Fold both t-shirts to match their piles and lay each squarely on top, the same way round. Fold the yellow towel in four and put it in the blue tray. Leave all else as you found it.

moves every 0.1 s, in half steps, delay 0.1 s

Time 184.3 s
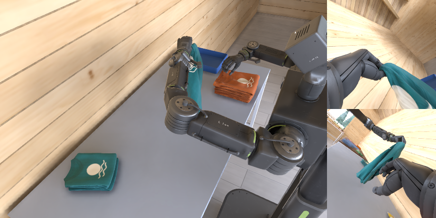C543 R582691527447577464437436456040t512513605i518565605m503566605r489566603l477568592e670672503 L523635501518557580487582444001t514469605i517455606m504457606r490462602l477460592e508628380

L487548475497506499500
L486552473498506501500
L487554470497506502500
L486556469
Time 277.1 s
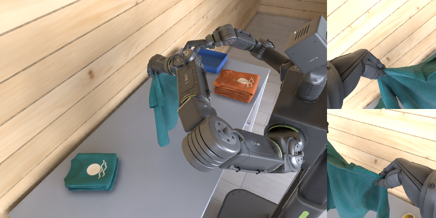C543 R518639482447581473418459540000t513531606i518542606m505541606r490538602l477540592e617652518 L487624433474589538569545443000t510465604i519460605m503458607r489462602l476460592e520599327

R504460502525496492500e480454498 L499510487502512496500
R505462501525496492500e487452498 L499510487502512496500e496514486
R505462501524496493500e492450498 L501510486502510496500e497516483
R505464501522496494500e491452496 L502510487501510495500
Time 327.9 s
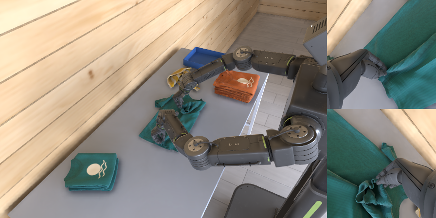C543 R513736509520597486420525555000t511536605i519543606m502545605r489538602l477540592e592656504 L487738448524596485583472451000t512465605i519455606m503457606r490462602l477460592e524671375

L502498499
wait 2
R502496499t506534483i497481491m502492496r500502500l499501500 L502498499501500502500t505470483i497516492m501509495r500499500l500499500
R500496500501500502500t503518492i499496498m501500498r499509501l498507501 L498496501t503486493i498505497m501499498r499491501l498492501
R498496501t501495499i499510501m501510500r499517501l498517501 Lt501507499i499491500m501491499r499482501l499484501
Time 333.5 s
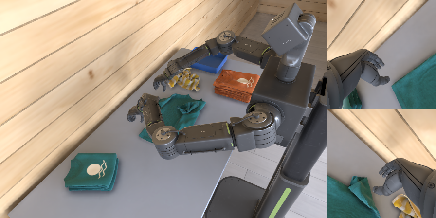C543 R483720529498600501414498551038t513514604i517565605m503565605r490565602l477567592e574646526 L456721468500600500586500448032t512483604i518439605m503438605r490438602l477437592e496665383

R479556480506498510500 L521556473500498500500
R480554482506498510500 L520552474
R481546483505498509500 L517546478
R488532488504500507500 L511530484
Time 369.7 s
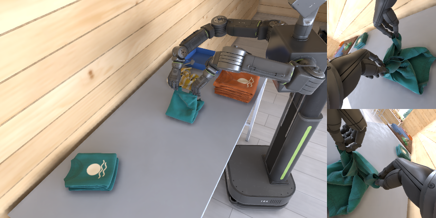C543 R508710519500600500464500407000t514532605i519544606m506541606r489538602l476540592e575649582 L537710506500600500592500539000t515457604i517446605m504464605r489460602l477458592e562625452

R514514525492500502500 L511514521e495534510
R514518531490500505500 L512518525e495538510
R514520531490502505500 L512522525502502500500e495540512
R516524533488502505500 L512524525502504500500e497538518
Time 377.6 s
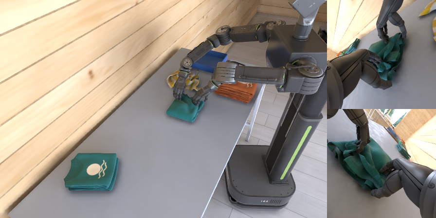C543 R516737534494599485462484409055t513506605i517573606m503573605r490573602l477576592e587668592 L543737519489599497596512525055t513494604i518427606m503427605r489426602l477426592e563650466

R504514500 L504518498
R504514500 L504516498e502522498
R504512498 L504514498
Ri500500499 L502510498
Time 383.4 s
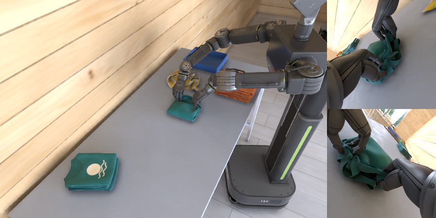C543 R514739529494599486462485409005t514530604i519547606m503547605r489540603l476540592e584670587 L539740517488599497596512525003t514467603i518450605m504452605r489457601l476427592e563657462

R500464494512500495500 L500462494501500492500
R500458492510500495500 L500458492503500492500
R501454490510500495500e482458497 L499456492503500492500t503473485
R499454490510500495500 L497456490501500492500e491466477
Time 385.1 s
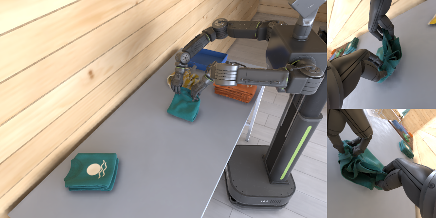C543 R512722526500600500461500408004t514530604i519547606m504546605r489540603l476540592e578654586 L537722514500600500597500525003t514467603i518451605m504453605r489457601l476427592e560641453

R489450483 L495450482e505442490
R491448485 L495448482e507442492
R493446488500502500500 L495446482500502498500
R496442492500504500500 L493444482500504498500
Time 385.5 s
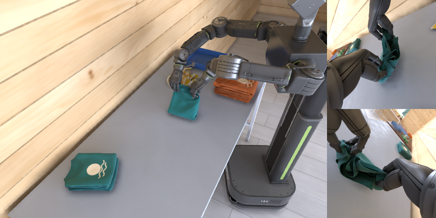C543 R510715523500600500461500408004t514530604i519547606m504546605r489540603l476540592e577651585 L536715511499600500597500525003t514467603i518451605m504453605r489457601l476427592e560632452

R498438498500510500500 L491440483500510500500
R498434502500516500500 L491436483500516500500
R500432506500522500500 L491434483500522500500
R500434508500526500500e511450513 L491434483500524500500
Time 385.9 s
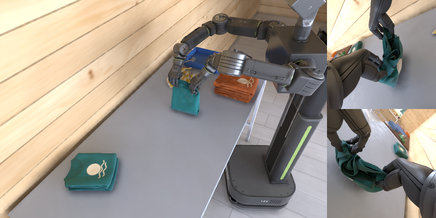C543 R509705523500600500457500410004t514530604i519547606m504546605r489540603l476540592e577646586 L534706509500600500598500521003t514467603i518451605m504453605r489458601l476427592e561625447

R501440510500528500500 L491444485500526500500
R503450512500528500500m500489495 L491452489500528500500
R505460514500528500500 L492460493500528500500
R509464515500528500500 L492464495500528500500
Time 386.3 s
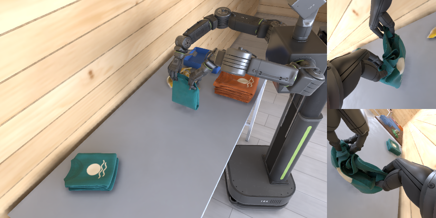C543 R509696525500600500444500417004t514530604i519547606m504546606r489540603l476540592e579638588 L533696507500600500600500507003t515467603i518451605m504453605r489458601l476427592e563619439

R511468519502528500500i497479491 L492470497500528500500
R515472521502528500500 L492472497500528500500
R517476521500528500500t503532483 L492474499500530500500
R517478521500528500500t504533483i498478490 L492476500500530500500
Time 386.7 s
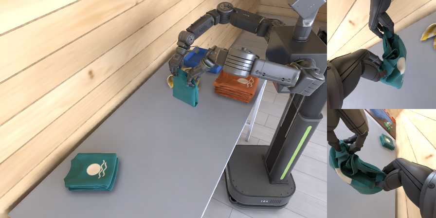C543 R510691528500600500432500427004t513530604i518546606m505546606r489540603l476540592e582633591 L531691506500600500600500491003t515467603i518450605m504453605r489458601l476427592e564617434

R517480519500528500500 L492480500500528500500
R517482519500528500500e517472511 L492482500500528500500
R517484517500528500500m500489495e514472507 L492484500500526500500
R517484515500526500500i499478490 L492484500500526500500
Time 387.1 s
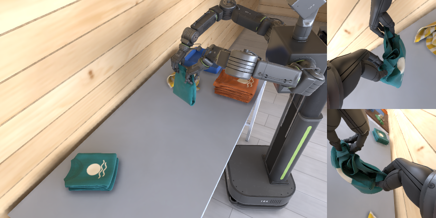C543 R512688531500600500421500438004t512529604i517546606m505546606r489540603l476540592e585628594 L529688506500600500597500475002t516466603i518450605m504453605r489458601l476427592e564616430

R515484515502526500500 L492486500502526500500
R515486513500526500500 L492488502502526500500
R515488513500524500500m498489494 L492490502502526500500
R515488513500524500500 L492490502500524500500
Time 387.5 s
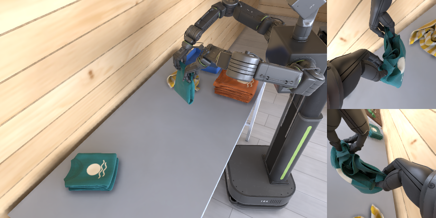C543 R515685534500600500413500451004t512529605i518545606m506546606r489540603l476540592e588624596 L528686507500600500592500461002t516466603i518450605m504453605r490458601l476427592e565617427

R515490513502522498500 L492490504500522500500
R515492511502522498500t505534483 L494492504500522500500
R515494509502520500500 L494492502500520500500
R512494507500518500500 L494494502500518500500
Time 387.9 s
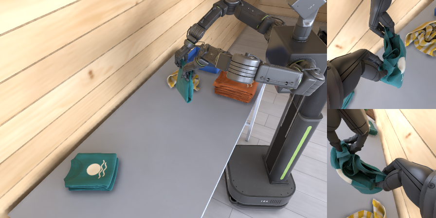C543 R517684536500600500407500462004t512529605i517545606m503545606r489540603l476540592e590623597 L526684508500600500586500449002t516466603i518450605m504453605r490458601l476427592e565618425

R510496505500512500500
hold
hold
hold
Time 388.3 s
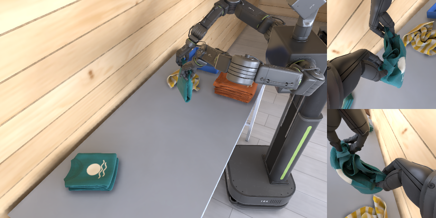C543 R518683537500600500405500470004t511529605i517545606m503545606r489540603l476540592e591622598 L525684508500600500582500443002t517466603i518450605m504453605r490458601l476427592e564618425

hold
R502498498
B501503499
B503508498
B505514497
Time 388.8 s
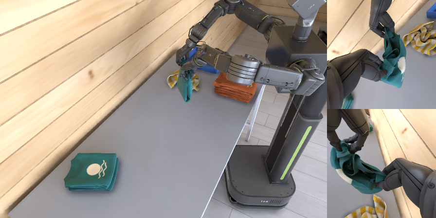C543 R518683537500600500405500470004t511529605i517545606m503545606r489540603l476540592e591622598 L525684508500600500582500442002t517466603i518450605m504453605r490458601l476427592e564618424

L499500492502502500500 B508520496
B510525495
B512531493
B514536492
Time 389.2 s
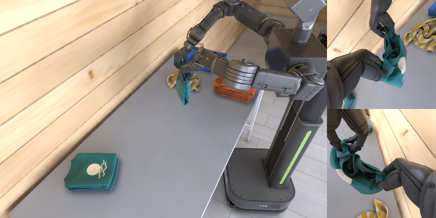C543 R514683530500600500404500471004t511529605i517545606m503545606r489540603l476540592e589622590 L521684501500600500581500441002t517466603i518450605m504453605r490458601l476427592e560619417

B516541491
B517546490
B519550489
B521554488
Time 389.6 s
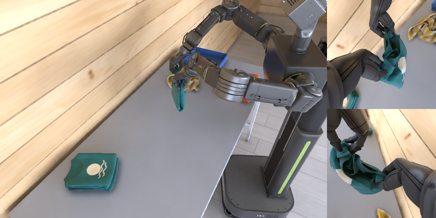C543 R507684517500600500403500474004t511529605i517545606m503545606r489540603l476540592e584622576 L513684487500600500579500438002t517466603i518450605m504453605r490459601l476427592e550619403

B523558488
B524561487
B525563486
B525566485
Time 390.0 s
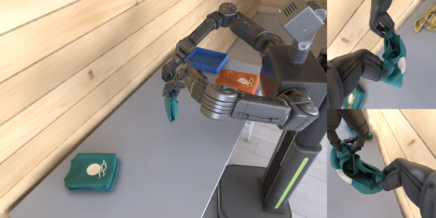C543 R497684498500600500403500478004t511529605i517545606m503545606r489540603l476540592e576622555 L501684468500600500576500435002t517466603i518450605m504453605r490459600l476427592e536619384

B526568485
B527569485
L502498498t500474486 B528570485
B527570485
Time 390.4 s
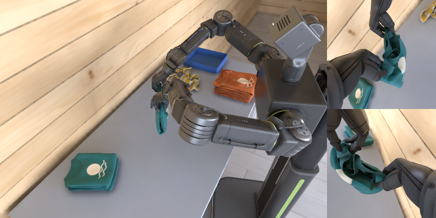C543 R484683477500600500402500482004t511529605i517545606m503545606r489540603l476540592e566622531 L488684447500600500573500432002t517466603i518450605m504453605r490459600l476427592e518619362

B527570485
Lm500509496 B527570485
Li498516494 B527569485
B526567485
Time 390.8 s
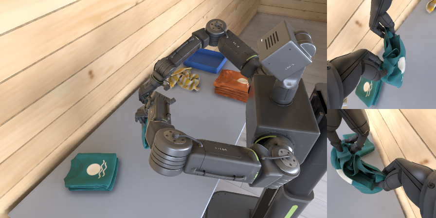C543 R470683456500600500401500487004t511529605i517545606m503545606r489540603l476540592e554622506 L472684426500600500570500429002t517465603i518450605m504453605r490459600l476427592e499619339

B525564486
Li501517493 B524562487
Rr502494497 B523559487
B522556488
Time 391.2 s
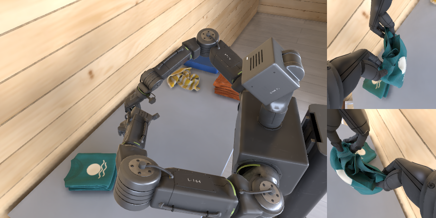C543 R456684437500600500400500491004t511529605i517545606m503545606r489540603l476540592e542622483 L457684407501600500567500426001t517465603i518450605m504453605r490459600l476427592e480619319

Lt500474486 B521552489
Rm501489495 B519548490
B517543490
Rt506535482 Lt499474485m500510495 B514538491
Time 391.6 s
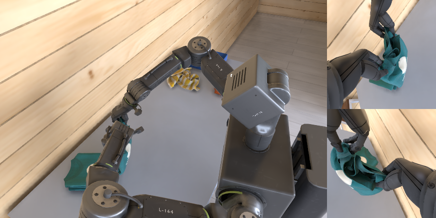C543 R444684422501600500400501494004t511529605i517545606m502545606r489539602l476540592e531622466 L444684393501600501565500424001t518465603i520450605m504453605r490459600l476427592e464619303

Rm503489494 B512533493
B511528494
B509523495
Ri498478490 B506517496
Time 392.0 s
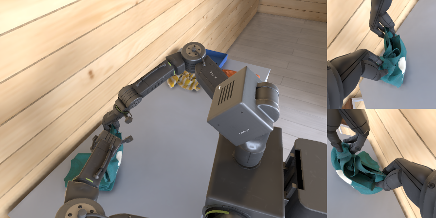C543 R437683414500600500400500496004t512529605i518545606m507545606r490538602l476540592e524622454 L436684384501600501563500423001t518465603i520450605m503454605r490459600l476427592e453619293

B504511498
hold
hold
hold
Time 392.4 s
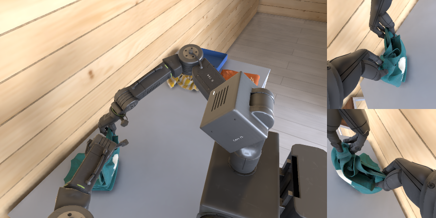C543 R435683411500600500400500497004t512528605i518544606m507545606r490538602l476540592e522622450 L434684381501600501563500422001t518465603i520450605m503454605r490459600l476427592e450619290

hold
hold
hold
hold
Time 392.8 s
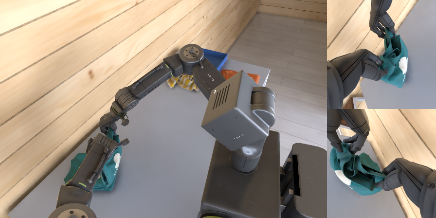C543 R435683412500600500400500497004t512528605i518544606m507545606r490538602l476540592e522622450 L434684382501600500563500422001t518465603i520450605m503454605r490459600l476427592e450619290

hold
hold
hold
hold
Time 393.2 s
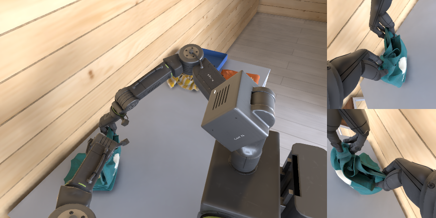C543 R435683412500600500400500497004t512528605i518544606m507545606r490538602l476540592e522622450 L434684382501600500563500422001t518465603i520450605m503454605r490459600l476427592e450619290

hold
hold
hold
hold
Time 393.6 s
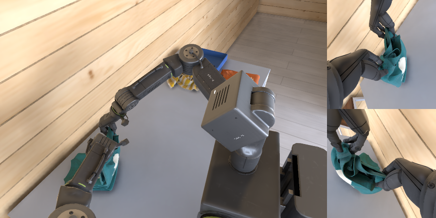C543 R435683412500600500400500497004t512528605i518544606m507545606r490538602l476540592e522622450 L434684382501600500563500422001t518465603i520450605m503454605r490459600l476427592e450619290

hold
R501496497e499506498 L501496497e500506500
Re501512497 Le502512499
Re503518497 Le505518496
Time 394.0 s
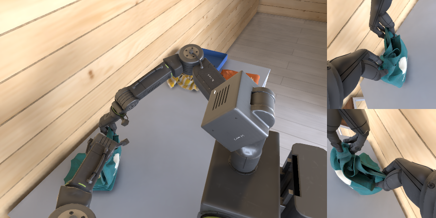C543 R435683412500600500400500497004t512528605i518544606m507545606r490538602l476540592e522622450 L434684382501600500563500422001t518465603i520450605m503454605r490459600l476427592e450619290

Re505524496 Le507522496
Re505530496 Le507526496
Re505532496 Le507530496
Re505534496 Le507532496
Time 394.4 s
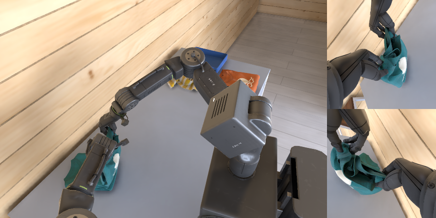C543 R435683412500600500400500496004t512528605i518544606m507545606r490538602l476540592e523625450 L434683382500600500563500422001t518465603i520450605m503454605r490459600l476427592e451622289

Re505532496 Le508532497
R502498499e502530495 Le508530497
Re502526495 L501500497e506526498
R503500497 Le504520499
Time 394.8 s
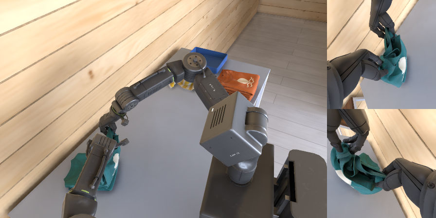C543 R435683412500600500400500497004t512528605i518544606m507545606r490538602l476540592e524631449 L434683382500600500563500422001t518465603i520450605m503454605r490459600l476427592e452626288

hold
hold
hold
hold
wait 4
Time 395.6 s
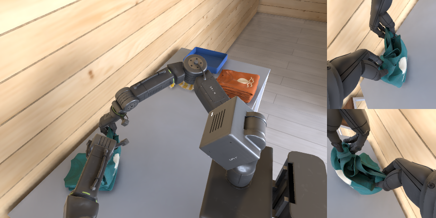C543 R435683412500600500400500497004t512528605i518544606m507545606r490538602l476540592e524633449 L434684382501600500563500422001t518465603i520450605m503454605r490459600l476427592e453629288

R504502507500498500500 L508502506500498500500
R506506517 L513508514500496500500
R505510521500496500500 L515512520500494500500
R503514522501494502500 L511516519499494503500
R497518516 L500518513
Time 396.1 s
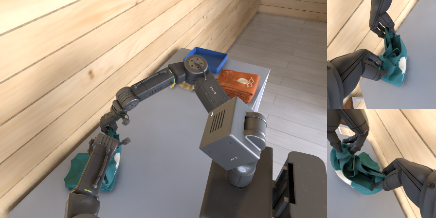C543 R436684414500600500400500495004t512528605i518544606m507545606r490538602l476540592e525634450 L435685384501600500564500423001t518465603i520450605m503454605r490459600l476427592e453629290

R491520510 L491522505
R482518504 L482518498501498497500
R477516501499500498500 L475514496
R472510499 L469510496501500496500
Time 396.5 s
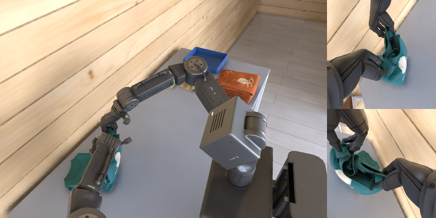C543 R434688416500600500400500493004t513528605i518544606m507545606r490538602l476540592e525636451 L434688386500600500566500424001t518465603i520450605m503454605r490459600l476427592e452630293

R468508498501502497500 L465506497501502496500
R464504500501502497500 L461504498501502496500
R461504498 L459502497501502496500
R460504499499502498500 L457504498501502496500
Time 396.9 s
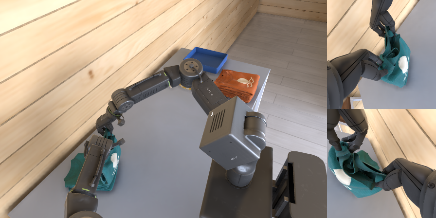C543 R429689416501600500400501494004t513528605i518544606m507545606r490538602l476540592e520637449 L429689385503600500565498424001t518465603i520450605m503454605r490459600l476427592e451633293

R460504499 L459506497501502496500
R460506499499502498500 L459508497501502496500
R462508500501502497500 L461510497501502496500
R464512500 L461512498501502496500
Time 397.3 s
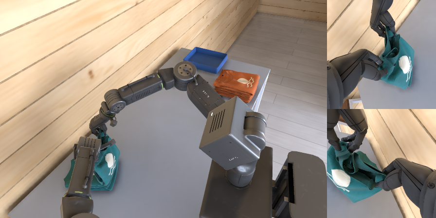C543 R422690417503600499400503495004t513528605i518544606m507545606r490538602l476540592e514638445 L422690385506600500564496423001t518465603i520450605m503454605r490459600l476427592e450637293

R464514500501502497500 L461516498501502496500e495522516
R466518499 L463518498501502496500e496522518
R466520499499502498500e463512473 L463520498499500496500e498526518
R468520498 L465520497499500496500e496530518
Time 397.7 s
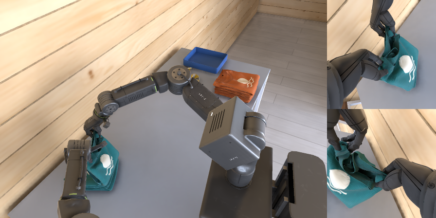C543 R416693417505600500400505496004t513528605i518544606m507545606r490538602l476540592e509640442 L415693385509600500563494423001t518465603i520450605m503454605r490459600l476427592e449641295

R468520498500504500500 L468520498501502496500e494532519
R472522499502502499500 L470522498501502496500
R472524499501502497500 L470522498501502496500
R474524498 L472524497501502496500
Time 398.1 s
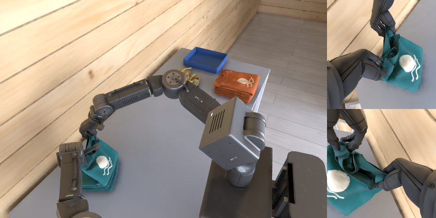C543 R411696417506600499400506497004t512528605i518544606m507545606r490538602l476540592e504642438 L410696386512599500562492422001t518465603i520450605m503454605r490459600l476427592e448645298

R477524500499502498500 L474524498501502496500
R478524499 L478526497
R480524498500502500500 L480526496499500496500
R482522498502502499500 L482524498
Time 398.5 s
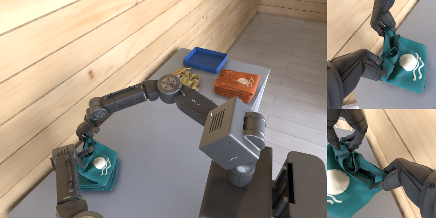C543 R406701417507600499400507497004t512528605i518544606m507545606r490538602l476540592e499646435 L405701385514599500561491422001t518465603i520450605m503454605r490459600l476427592e447650300

R485522499 L482522498499502496500
R485522499501502497500 L485522499
R487520500 L484520497501502497500
R493514498 L491516499
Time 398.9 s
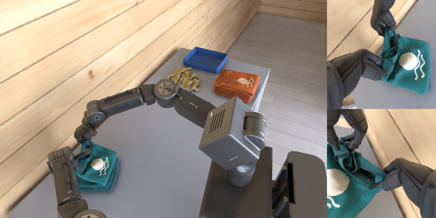C543 R403704417508600500400508498004t512528605i518544606m507545606r490538602l476540592e496649432 L402704385516599499561489421001t518465603i520450605m503454605r490459600l476427592e448653303

R497506499
L501502497500500500500
L503498497
hold
hold
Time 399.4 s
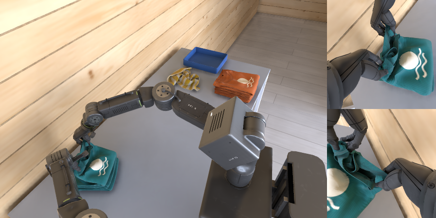C543 R402706417509600500400509499004t512528605i518544606m507545606r490538602l476540592e495650430 L400707385517598499560489421001t518465603i520450605m503454605r490459600l476427592e448655304

hold
R497504499 L497504499
R493512498 L493512498
R489518498 L489518498
R487522498 L486522496
R485524499 L486524496500498500500
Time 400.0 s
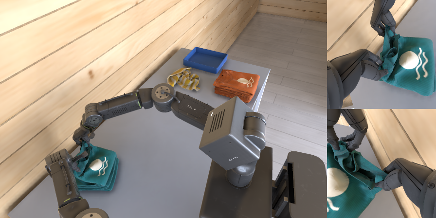C543 R401708417509600500400509499004t512528605i518544606m507545606r490538602l476540592e494652429 L399708386517598499560489421001t518465603i520450605m503454605r490459600l476427592e448657305

R485526499 L486528496
R485526499501498502500 L488528496
R485528499 L488528496
R485528499 L488530496
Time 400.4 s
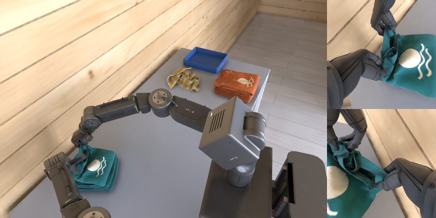C543 R398712417509600500400509499004t512528605i518544606m507545606r490538602l476540592e491656426 L396713385518598499561489421001t518465603i520450605m503454605r490459600l476427592e448660308

R487528500 L488528496
R489526499 L490526495500498500500
R493524498500498500500 L492522494
L497514497
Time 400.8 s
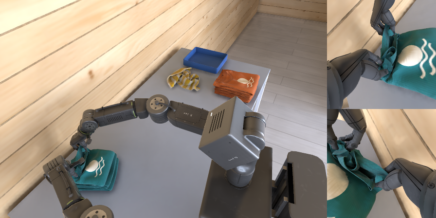C543 R395717417509600500400509498004t512528605i518544606m507545606r490538602l476540592e489660422 L394717385518598499561488422001t518465603i520450605m503454605r490459600l476427592e449664311

hold
L503502497
R504498499
hold
